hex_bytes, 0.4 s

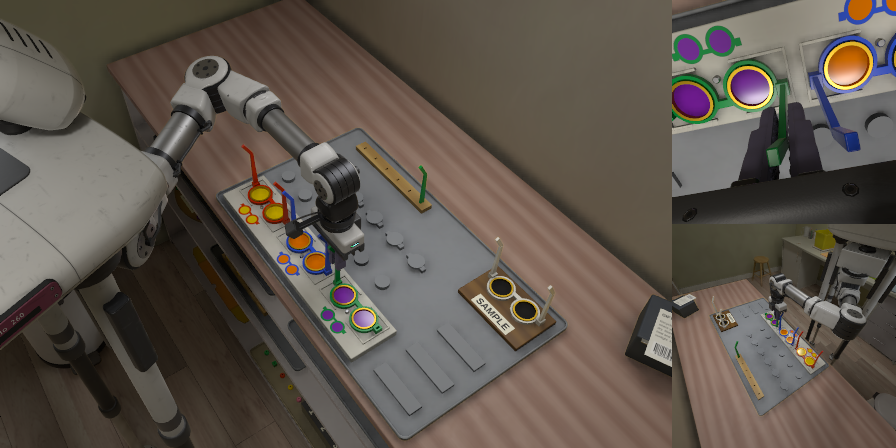R -8 1034 784, 0 100 0, -57 0 82, 9. Base. Camera 1134, -1 76 65, 100 1 0

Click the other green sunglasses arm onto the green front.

7FA8017B18008187FFD25800800800
